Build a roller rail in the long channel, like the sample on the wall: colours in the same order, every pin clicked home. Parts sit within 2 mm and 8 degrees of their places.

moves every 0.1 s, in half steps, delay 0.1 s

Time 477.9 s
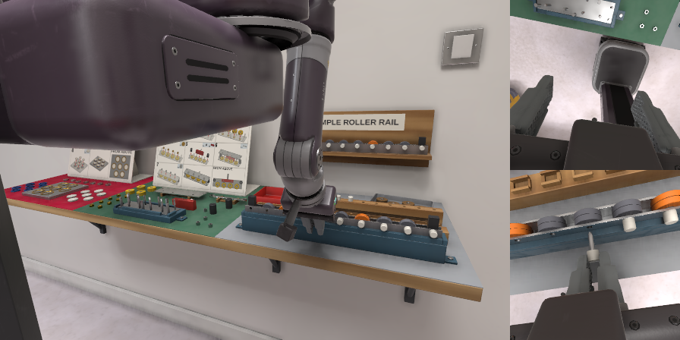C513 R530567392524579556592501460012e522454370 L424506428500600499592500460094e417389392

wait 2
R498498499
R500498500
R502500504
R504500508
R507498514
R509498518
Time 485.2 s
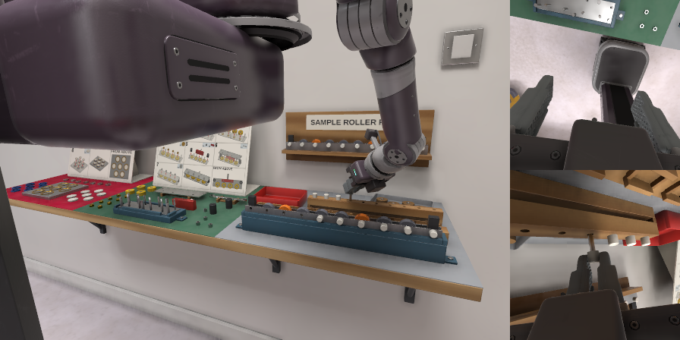C513 R561561439478562576404499472012e545468366 L424506428500600499592500460094e417389392

R473462470493518518500
R467474462487534534500
R462486458482552550500
R462494455479568563500
R464500452478578570500
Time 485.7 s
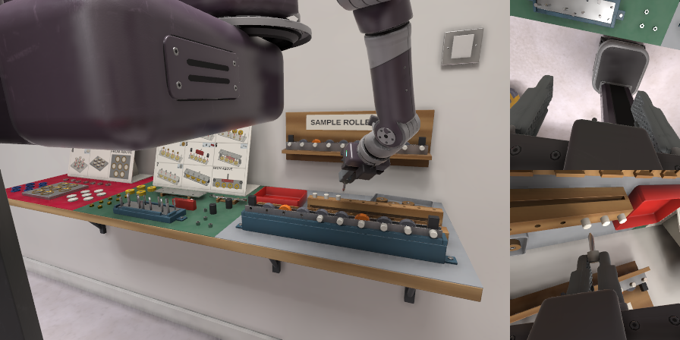C513 R555551432483563575403475498012e541454363 L424506427500600499592500460094e417389392

R463504451481584573500
R461506450484586572500
R460508445485586571500
R457510443488586571500
R454514443492590569500
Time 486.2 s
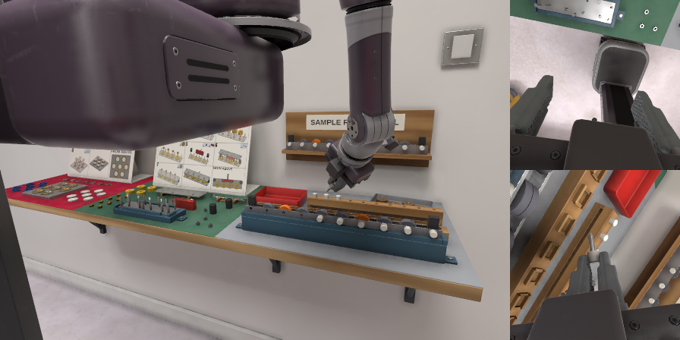C513 R546552419496570572462433563012e536445362 L424506428500600499592500460094e417389392

R451514446495590566500
R448516446497590566500
R446518447500592565500e458506509
R444522451504592561500e455514522 Le498500499
R445524454505594559500e452522538 Le497502497
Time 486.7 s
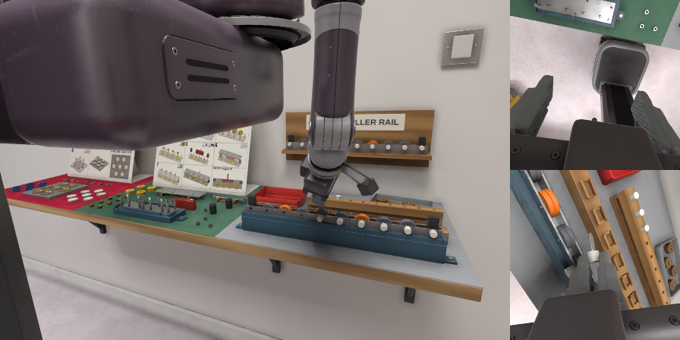C513 R533556404509575566561444556012e527444364 L424506428500600499592500460094e417389392

R448530462508594559500
R455532473512592557500
R468532489513582547500
R482528500512566536500
R491520505508544525500
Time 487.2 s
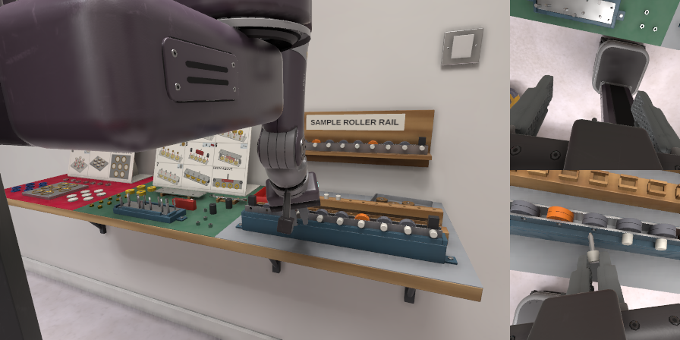C513 R521564396521578559597487482012e512451372 L423506428500600499592500460094e417389392

R496510505506524515500
R502502501502510507500
hold
hold
R498498499
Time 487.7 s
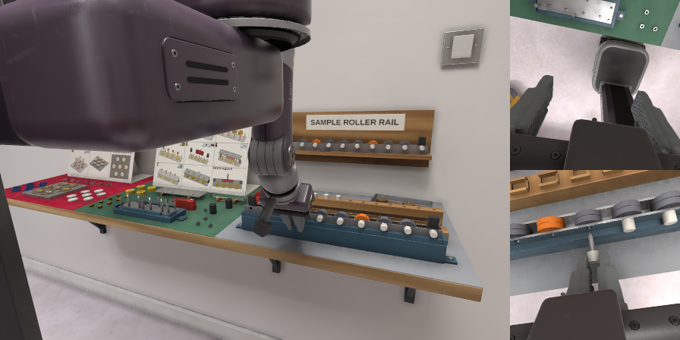C513 R520567397524579556592501460012e508453374 L424506428500600499592500460094e417389392

hold
R502500501
R503500505
R505498509
R508498515
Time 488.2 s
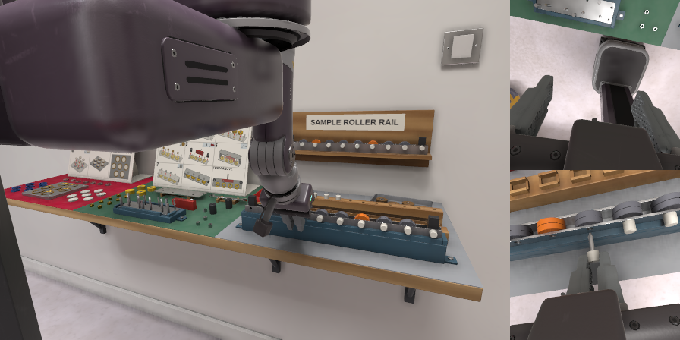C513 R520567398524579556592500460012e509453374 L423506428500600499592500460094e417389392

R510498519
R509498520
R511498525
R511498525
R511498525
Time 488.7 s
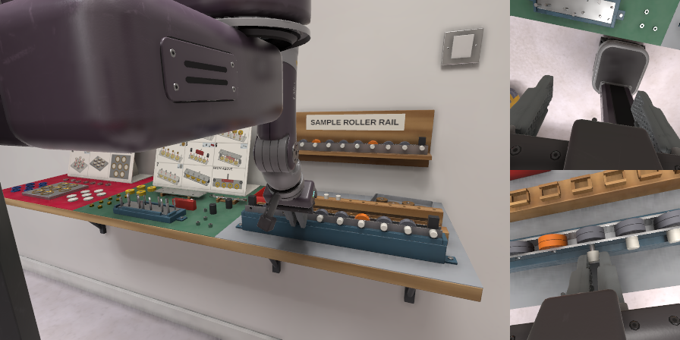C513 R522567402524579556592500460012e510453375 L423506427500600499592500460094e417389392

R511498527
hold
hold
R505498512
R502498507
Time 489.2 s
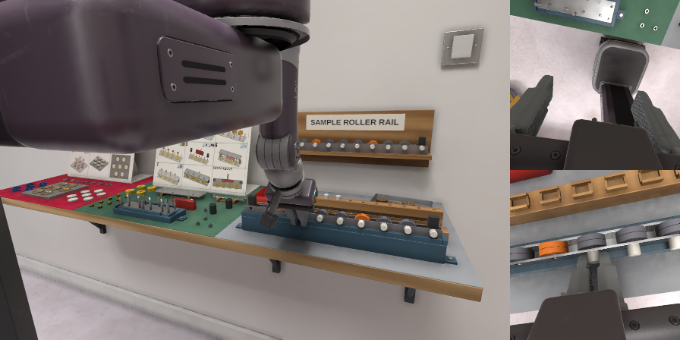C513 R523567403524580555592500460012e511452375 L423506427500600499592500460094e417389392

R499498502
R498498499
R497498497
hold
hold
R498498499501500498510
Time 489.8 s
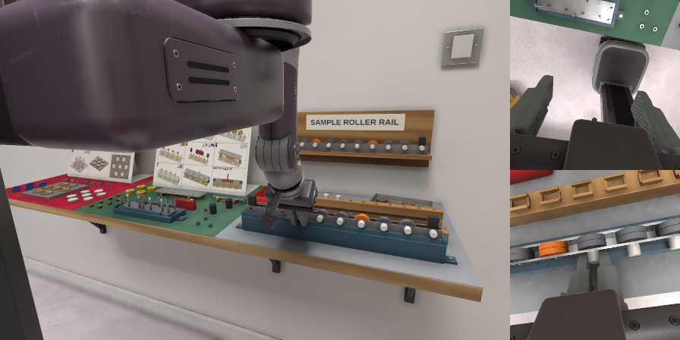C513 R523567403524579556592500460012e510453375 L424506428500600499592500460094e417389392

hold
hold
hold
R498498496
R498496493
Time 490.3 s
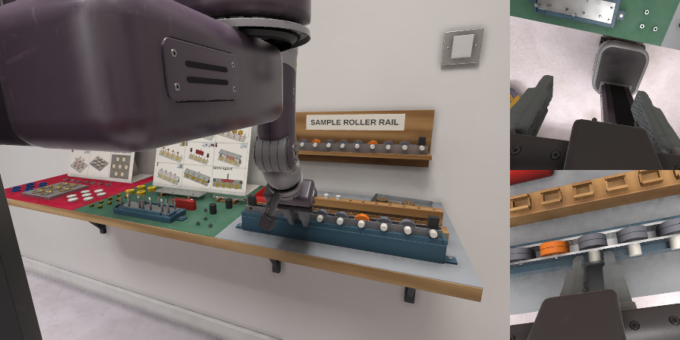C513 R523567403525579557592500460022e510453375 L423506428500600499592500460094e417389392

R498492490
R496488486
R497482485498490496500
R500474484495476488500
R512468492492456478500
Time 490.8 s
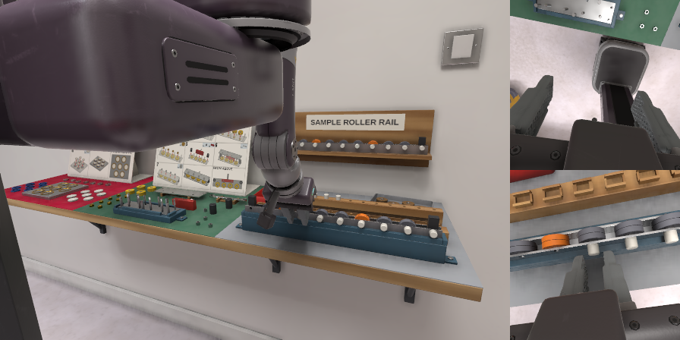C513 R522565401524579557593499462022e510451374 L423506428500600499592500460094e417389392

R526464506490436465500
R539464522489420454500
R547468537488410449500
R553472549491404443500
R558474559495404441500
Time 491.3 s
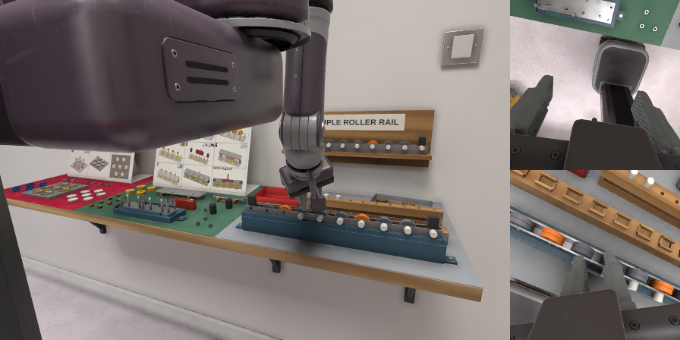C513 R529556405514577562591465523022e522442370 L424506428500600499592499460094e417389392

R561476567499404439500
R562482573502406439500
R559488576503408437500
R553494573507410435500
R543498567513410435500
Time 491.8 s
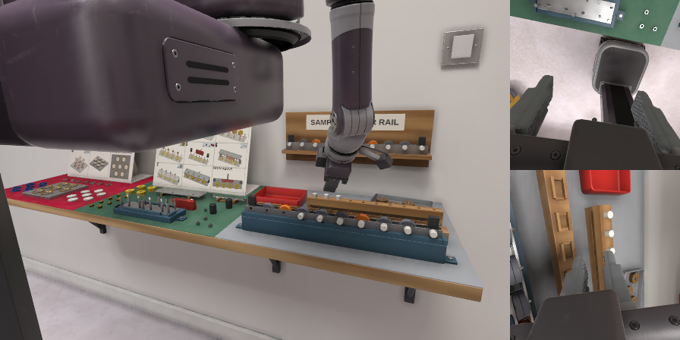C513 R545552424499574568512433573022e534443368 L424506428500600499592500460094e417389392

R535504561515410435500
R527512551518412434500
R518518541522414433500
R508522530525416432500
R500524518528418432500
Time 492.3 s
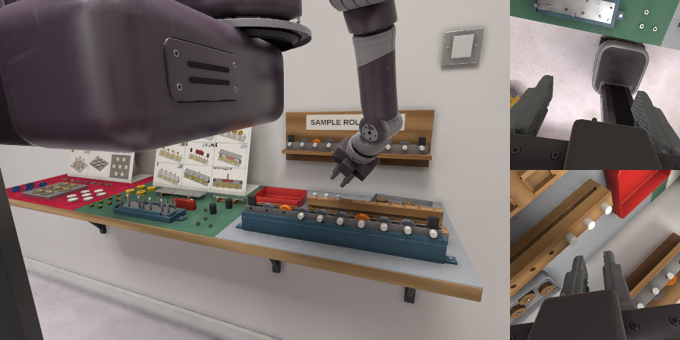C513 R554554440484568572422446533022e542455371 L424506428500600499592500460094e417389392

R494524510528426438500
R492520504526438447500
R492516501521456463500
R493510499514474477500
R494504498506488490500
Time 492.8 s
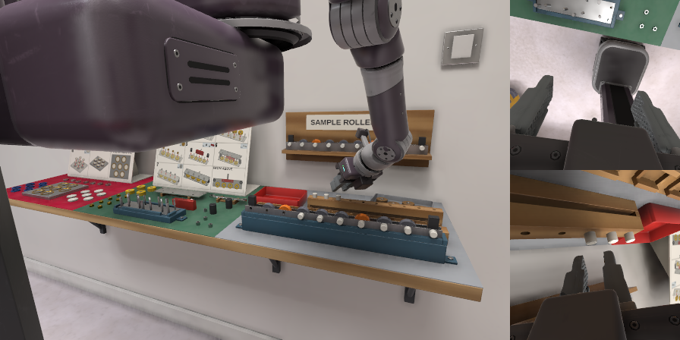C513 R554561443472562573405494469022e543469369 L424506427500600499592500460094e417389392

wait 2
R498498499500500500500
hold
R498502499
R498510499
R498516499
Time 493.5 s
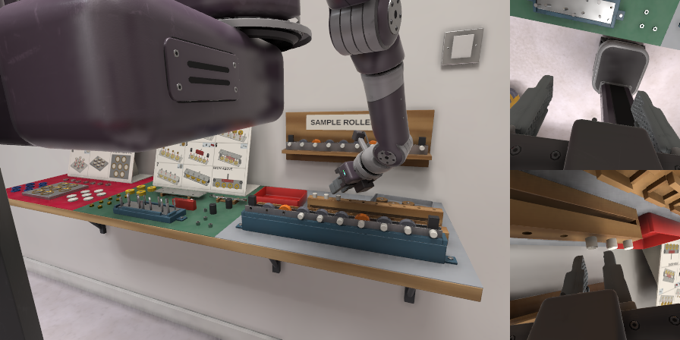C513 R553562442471561573407499464022e543471369 L424506428500600499592500460094e417389392

R498516499
R498510499
hold
R498500499500500500478
hold
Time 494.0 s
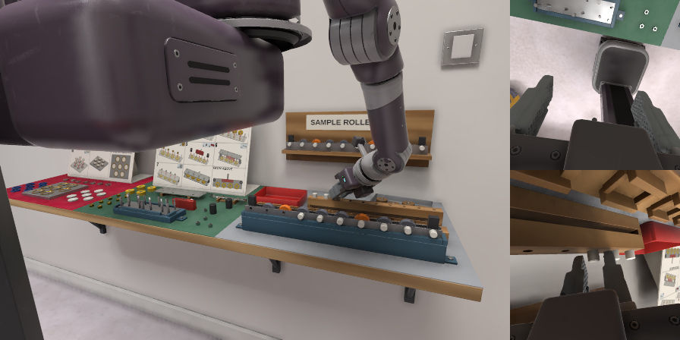C513 R553565443471561573407499464022e543475369 L424506428500600499592500460094e417389392

hold
hold
R500496497
R500492497
R498484499
R498474499
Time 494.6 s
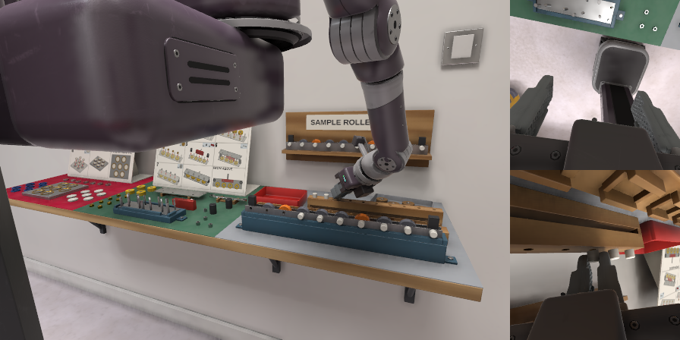C513 R553565442471561573407499464011e543474369 L424506428500600499592500460094e417389392

R498462499
R498452499
R489452491499504504500
R477458478494512513500
R467468467488530527500
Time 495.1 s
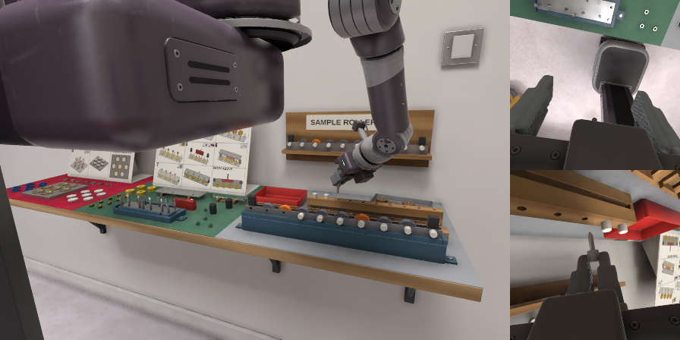C513 R553555442471561574406498465011e542464368 L424506428500600499592500460094e417389392

R462480461480548543500
R461490457474564556500
R461496457472576565500
R460502454472584571500
R460506451475588570500
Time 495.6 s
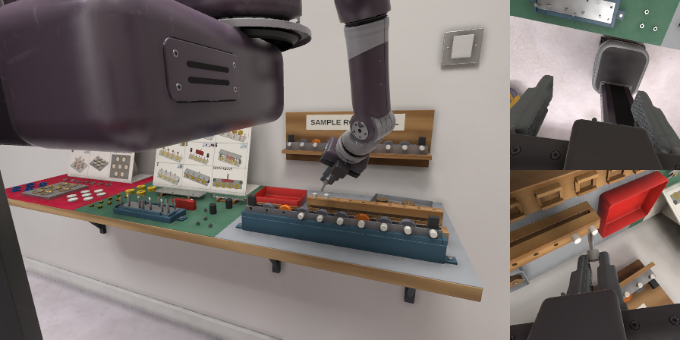C513 R543551431482567572415452523011e536450366 L424506428500600499592500460094e417389392

R458508447479588569500
R457508446483588567500
R454510446487590565500
R450512448490592565500
R448516446493592565500e452498501
